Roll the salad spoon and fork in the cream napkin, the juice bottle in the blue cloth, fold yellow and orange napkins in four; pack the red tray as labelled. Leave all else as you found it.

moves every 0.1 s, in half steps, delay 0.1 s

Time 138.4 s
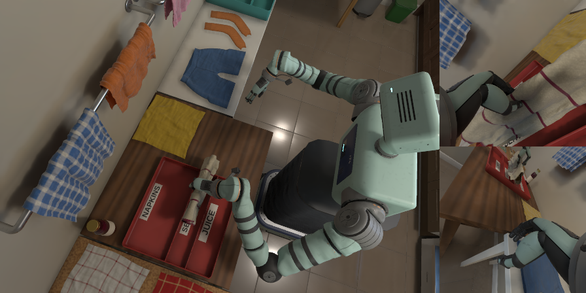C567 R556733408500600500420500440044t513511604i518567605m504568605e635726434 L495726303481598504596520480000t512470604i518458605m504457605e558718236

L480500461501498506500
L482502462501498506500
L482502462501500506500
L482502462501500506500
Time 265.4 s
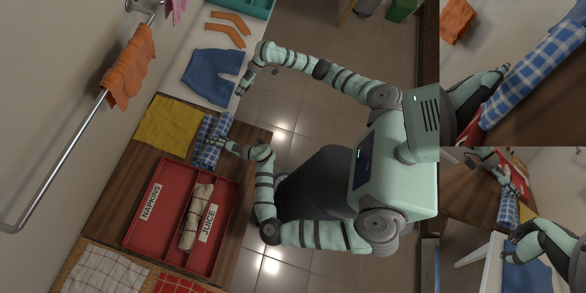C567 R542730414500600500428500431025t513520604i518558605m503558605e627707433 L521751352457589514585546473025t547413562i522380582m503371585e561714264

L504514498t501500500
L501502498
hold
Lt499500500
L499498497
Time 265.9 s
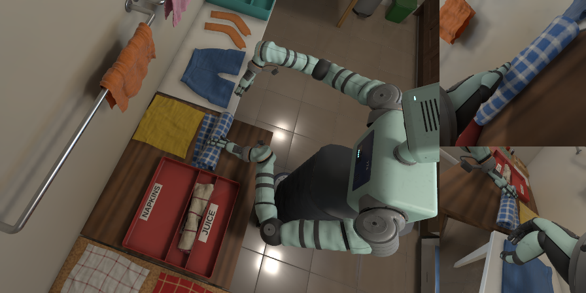C567 R542730414500600500428500431025t513520604i518558605m503558605e627707433 L522753352457589514585546473026t549413562i522380582m503371585e563716264

L493498500
L486498503
L483498503t498499500
L482498502500498500500
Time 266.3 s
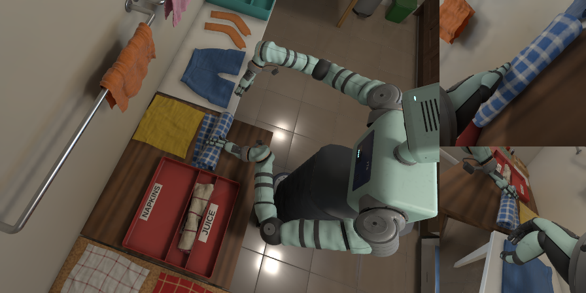C567 R542730414500600500428500431025t513520604i518558605m503558605e627707433 L520754352457589514585546473026t548413562i522380582m503371585e562716265

L483496503t501500500
L483496503t501500500
L483500503500498500500
L483500503
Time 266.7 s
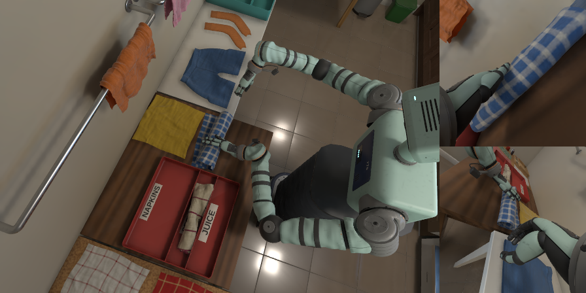C567 R542730414500600500428500431025t513520604i518558605m503558605e627707433 L516754353457589513585545473025t547413562i522380582m503371585e562714266

L482498502t501501501
L482500502500498500500
L482500502t500501502
L483500503t498501502
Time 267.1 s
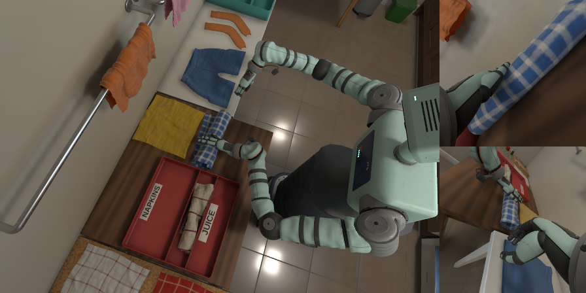C567 R543730414500600500428500431025t513520604i518558605m503558605e627707433 L512754354456589513585546474025t548412561i522380582m503371585e561713269

L483500503
L482500502500498500500t498501502
L482500502
L483500503t499501502
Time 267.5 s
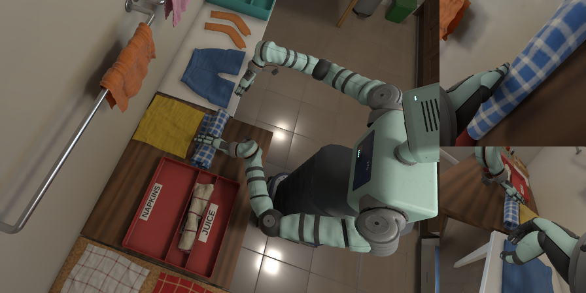C567 R543730414500600500428499431025t513520604i518558605m503558605e627707433 L508754355456589513585546476025t546413562i522380582m503371585e561712271

L482500502498498499500t499501502
L482500502
L483500503500498500500t499500502
L483500503
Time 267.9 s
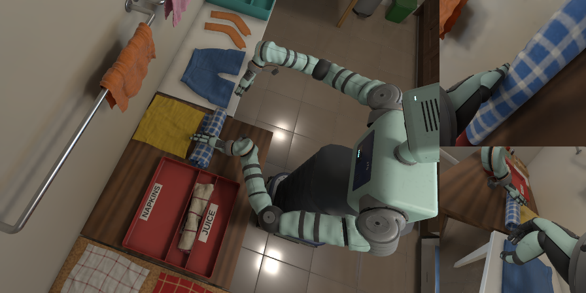C567 R543730414500600500428499431025t513520604i518558605m503558605e627707433 L503754357456589512586545476025t546413562i522380582m503371585e560711274

L483502501t500500502
L483502501
L482500502500498500500t501501501
L482500502t498500501
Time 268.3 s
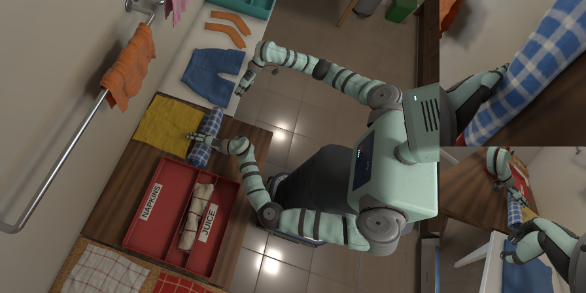C567 R543730414500600500428499431025t513520604i518558605m503558605e627707433 L499753358456589512586546477025t546413563i522380582m503371585e560710277

L482500502t501500500
L482500502500498500500
L482500502t501500500
L484500502t501500500
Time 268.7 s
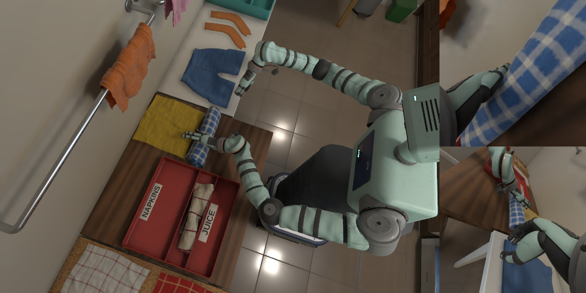C567 R543730414500600500428499431025t513520604i518558605m503558605e627707433 L495753359456589511586546479025t547413563i522380582m503371585e560708280

L483500501500498500500t499500500
L482500502t501500500
L482500502t499500500
L484500502499498502500t500500499
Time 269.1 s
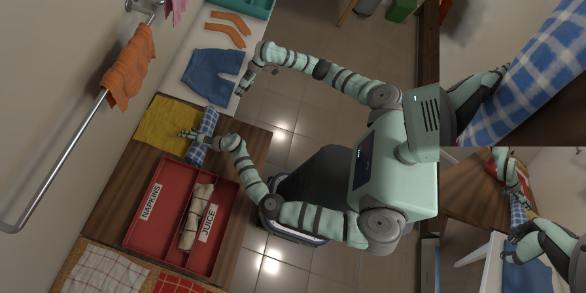C567 R543730414500600500428500431025t513520604i518558605m503558605e627707433 L491753360456589511587545479026t548413563i522380582m503371585e561706284

L493500500t499500500
hold
hold
L508480498498502499500
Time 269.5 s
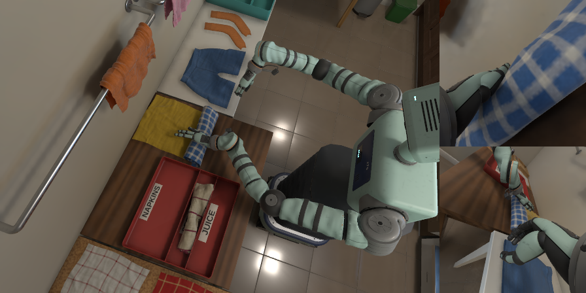C567 R543730414500600500428499431025t513520604i518558605m503558605e627707433 L488753361456589510587545480025t546413563i522380582m503371585e561706287

L514462497499504497500
L517456497499504494500
L518456498497504491500
L522456500496504488500
